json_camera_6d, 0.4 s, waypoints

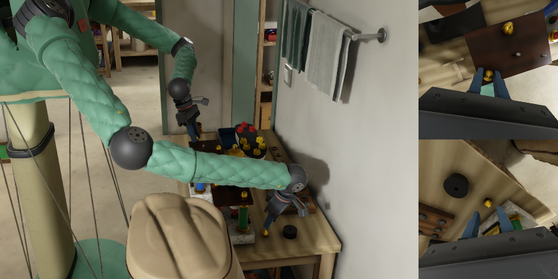R 205 275 1434, -24 76 60, -59 38 -71, 38. L -54 -9 1699, 30 90 33, -38 43 -82, 23. Base. Camera 980, 0 -89 -46
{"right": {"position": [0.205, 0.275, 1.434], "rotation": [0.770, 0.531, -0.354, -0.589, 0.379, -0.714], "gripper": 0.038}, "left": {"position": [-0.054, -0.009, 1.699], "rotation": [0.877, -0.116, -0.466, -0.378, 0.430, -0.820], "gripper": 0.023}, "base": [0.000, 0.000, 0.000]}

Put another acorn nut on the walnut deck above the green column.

{"right": {"position": [0.205, 0.275, 1.434], "rotation": [0.770, 0.531, -0.354, -0.589, 0.379, -0.714], "gripper": 0.038}, "left": {"position": [-0.055, 0.001, 1.704], "rotation": [0.877, -0.116, -0.466, -0.379, 0.429, -0.820], "gripper": 0.000}, "base": [0.000, 0.000, 0.000]}
